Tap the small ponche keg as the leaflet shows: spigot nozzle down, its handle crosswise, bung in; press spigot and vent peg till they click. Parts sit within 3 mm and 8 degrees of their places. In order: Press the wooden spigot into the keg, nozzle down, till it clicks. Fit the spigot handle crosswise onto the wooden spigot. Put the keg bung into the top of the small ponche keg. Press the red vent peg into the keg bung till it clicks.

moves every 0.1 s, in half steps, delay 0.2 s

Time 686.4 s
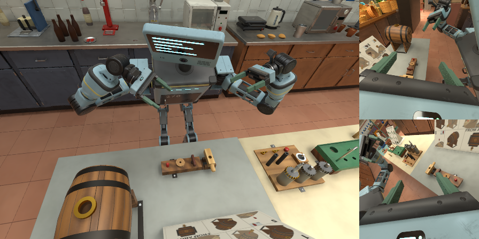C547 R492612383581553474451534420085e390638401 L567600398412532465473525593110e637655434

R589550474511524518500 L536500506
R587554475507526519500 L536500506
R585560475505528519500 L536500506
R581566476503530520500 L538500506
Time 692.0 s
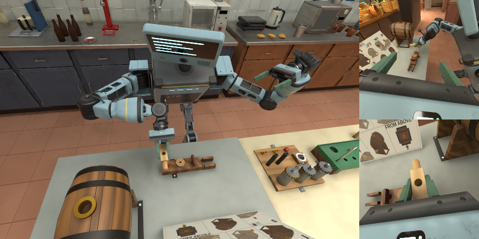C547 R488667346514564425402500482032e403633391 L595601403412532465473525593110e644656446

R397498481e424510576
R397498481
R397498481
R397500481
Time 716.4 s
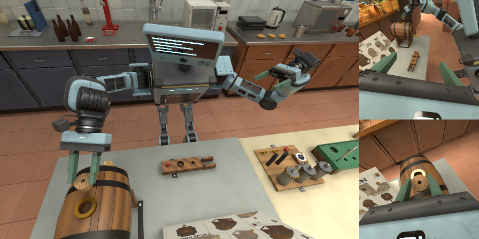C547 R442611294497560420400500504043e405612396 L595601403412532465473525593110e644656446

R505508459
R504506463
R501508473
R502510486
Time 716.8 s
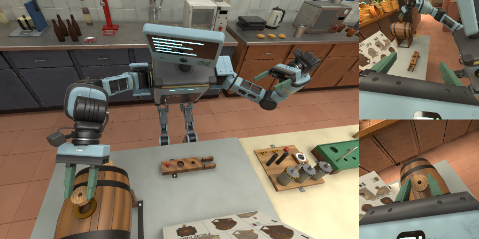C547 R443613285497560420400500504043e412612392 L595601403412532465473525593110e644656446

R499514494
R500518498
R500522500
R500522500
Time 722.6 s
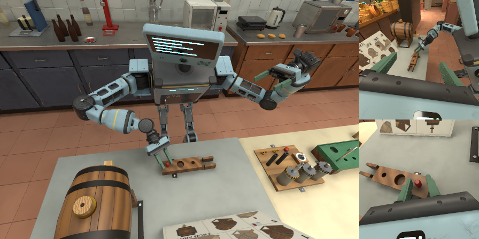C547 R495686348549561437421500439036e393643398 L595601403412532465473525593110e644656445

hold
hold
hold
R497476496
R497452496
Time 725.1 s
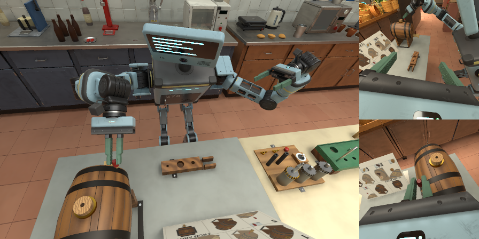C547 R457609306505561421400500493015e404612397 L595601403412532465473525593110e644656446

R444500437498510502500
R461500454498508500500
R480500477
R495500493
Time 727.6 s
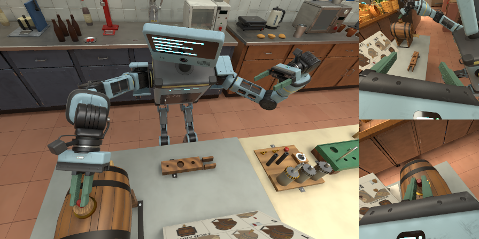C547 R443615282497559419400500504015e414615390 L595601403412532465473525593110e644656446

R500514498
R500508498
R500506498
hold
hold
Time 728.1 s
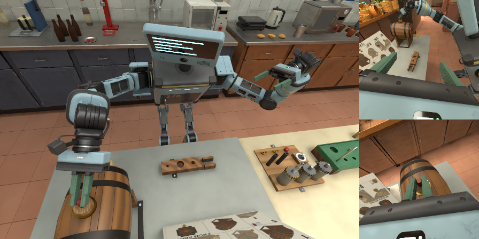C547 R443615282497559420400500504015e415615390 L595601403412532465473525593110e644656446

R500506498502500500522
hold
hold
R500498502
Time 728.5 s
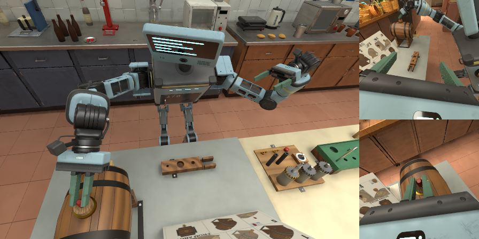C547 R443616282497560420400500504024e415615389 L595601403412532465473525593110e644656446

hold
hold
hold
R500482510500500500540
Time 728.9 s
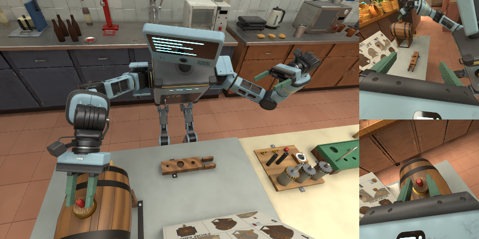C547 R443616282497560420400500504037e415615389 L595601403412532465473525593110e644656446

R500464524500500500540
R501448542500500500540
R501446555500500500540
R504454568500500500540
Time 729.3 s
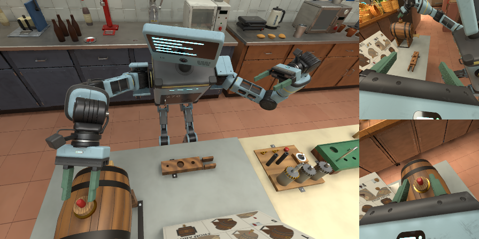C547 R443611286497560420400500504059e414614390 L595601403412532465473525593110e644656446

R503466573500500500529e457484532
R503478562e464486529
R502488546
R502496524
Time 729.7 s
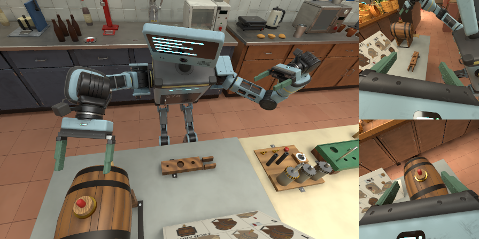C547 R444602300497560420400500504110e407610396 L595601403412532465473525593110e644656446

hold
hold
R500502500
hold
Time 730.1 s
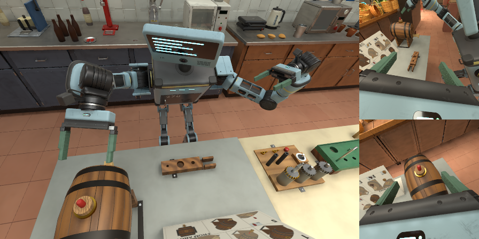C547 R444600305497560420400500504110e404609399 L595601403412532465473525593110e644656445

hold
hold
hold
hold
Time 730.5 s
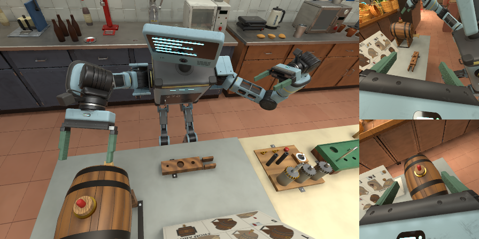C547 R444601305497560420400500504110e403609399 L595601403412532465473525593110e644656445

hold
hold
hold
hold
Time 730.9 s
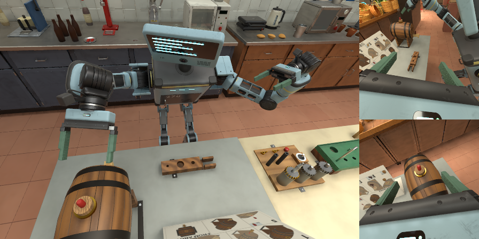C547 R444601305497560420400500504110e403609399 L595601403412532465473525593110e644656445

done
